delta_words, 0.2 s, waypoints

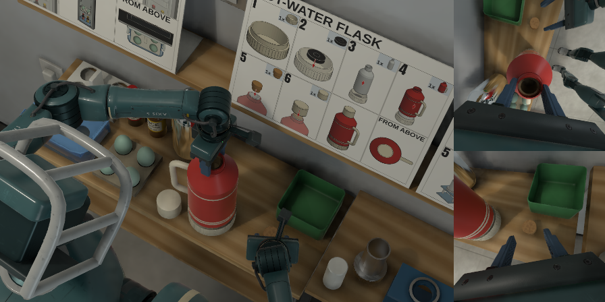R 145 1584 726, 6 80 60, 100 -2 -8, 57. L 8 1403 828, -1 100 0, -51 0 -86, 50. Base. Camera 1665, 2 85 52, 100 -3 0

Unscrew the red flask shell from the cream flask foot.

R down 1 tipaway 0 L down 9 ccw 54 close 12 B500500500
